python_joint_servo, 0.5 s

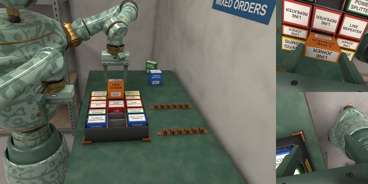R joints 97 25 -79 124 -134 125 105, 381 -60 127, 1 0 -100, -76 -64 0, 86. L joints -40 129 65 128 140 -97 50, 406 212 182, 0 0 -100, -76 -65 0, 69. Torso joints 231. Base. Camera 892 -378 558, -46 74 -49, 83 55 5
right.servo_j([1.694, 0.428, -1.380, 2.160, -2.330, 2.173, 1.834])
right.gripper.move(0.086)
left.servo_j([-0.704, 2.244, 1.126, 2.227, 2.439, -1.688, 0.865])
left.gripper.move(0.069)
torso.move(0.231)
base.move(0.000, 0.000, 0.000)

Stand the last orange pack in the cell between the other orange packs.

left.servo_j([-0.773, 2.244, 1.091, 2.253, 2.316, -1.613, 0.863])
left.gripper.move(0.064)
